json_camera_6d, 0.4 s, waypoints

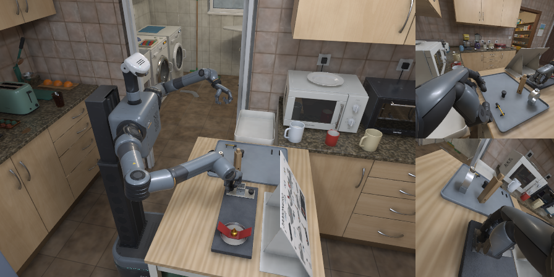R 109 231 1341, 0 83 56, 53 -47 70, 27, tips 17 25 124, 25 67 125, 6 68 125, -13 41 66. L 94 -203 1682, -9 99 -11, -95 -5 31, 12, tips 17 -26 108, 26 -66 109, 6 -44 74, -13 -40 66. Base. Camera 1005, 0 -83 -56
{"right": {"position": [0.109, 0.231, 1.341], "rotation": [-0.846, -0.300, 0.440, 0.532, -0.474, 0.702], "gripper": 0.027, "thumb": [0.017, 0.025, 0.124], "index": [0.025, 0.067, 0.125], "middle": [0.006, 0.068, 0.125], "ring": [-0.013, 0.041, 0.066]}, "left": {"position": [0.094, -0.203, 1.682], "rotation": [-0.304, -0.132, -0.944, -0.949, -0.048, 0.312], "gripper": 0.012, "thumb": [0.017, -0.026, 0.108], "index": [0.026, -0.066, 0.109], "middle": [0.006, -0.044, 0.074], "ring": [-0.013, -0.040, 0.066]}, "base": [0.000, 0.000, 0.000]}

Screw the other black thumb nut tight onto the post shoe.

{"right": {"position": [0.109, 0.231, 1.341], "rotation": [-0.956, 0.167, -0.241, -0.293, -0.536, 0.792], "gripper": 0.021, "thumb": [0.017, 0.030, 0.123], "index": [0.025, 0.065, 0.124], "middle": [0.006, 0.068, 0.124], "ring": [-0.013, 0.041, 0.066]}, "left": {"position": [0.095, -0.202, 1.682], "rotation": [-0.303, -0.132, -0.944, -0.949, -0.048, 0.311], "gripper": 0.012, "thumb": [0.017, -0.026, 0.108], "index": [0.025, -0.066, 0.109], "middle": [0.006, -0.044, 0.075], "ring": [-0.013, -0.040, 0.066]}, "base": [0.000, 0.000, 0.000]}
